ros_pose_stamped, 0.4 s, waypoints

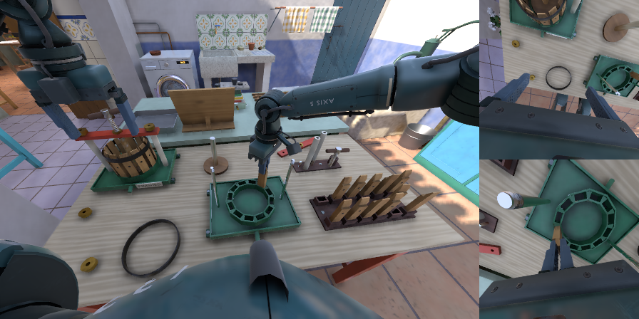R 471 -22 140, 0 -1 -100, -86 50 -1, 6. L 369 337 319, -2 1 -100, 26 -96 -2, 110. Base. Head 7 43. Camera 112 10 509, 73 9 -68, 12 -99 0
right_pose: {position: {x: 0.4714, y: -0.0216, z: 0.1396}, orientation: {x: 0.499, y: -0.867, z: 0.006, w: 0.003}}
right_gripper: {position: 0.0060}
left_pose: {position: {x: 0.3688, y: 0.3374, z: 0.3194}, orientation: {x: -0.991, y: -0.133, z: 0.008, w: 0.006}}
left_gripper: {position: 0.1100}
base: {forward: 0.0000, left: 0.0000, turn_left: 0.000}
head: {pan: 0.123, tilt: 0.750}

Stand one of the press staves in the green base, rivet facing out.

right_pose: {position: {x: 0.4715, y: -0.0216, z: 0.1396}, orientation: {x: 0.499, y: -0.867, z: 0.006, w: 0.003}}
right_gripper: {position: 0.0296}
left_pose: {position: {x: 0.3685, y: 0.3376, z: 0.3194}, orientation: {x: -0.991, y: -0.133, z: 0.008, w: 0.006}}
base: {forward: -0.0001, left: -0.0001, turn_left: 0.000}
